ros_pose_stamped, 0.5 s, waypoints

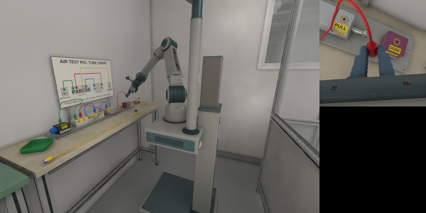R 600 -204 141, 66 5 -75, 40 -87 29, 15. Base. Camera -229 847 376, 42 -87 -25, -90 -43 -1
pose: {position: {x: 0.5997, y: -0.2036, z: 0.1409}, orientation: {x: 0.902, y: 0.246, z: 0.347, w: 0.068}}
gripper: {position: 0.0149}
base: {forward: 0.0000, left: 0.0000, turn_left: 0.000}

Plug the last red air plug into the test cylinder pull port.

pose: {position: {x: 0.6485, y: -0.1323, z: 0.1308}, orientation: {x: 0.858, y: 0.012, z: 0.514, w: 0.015}}
gripper: {position: 0.0000}
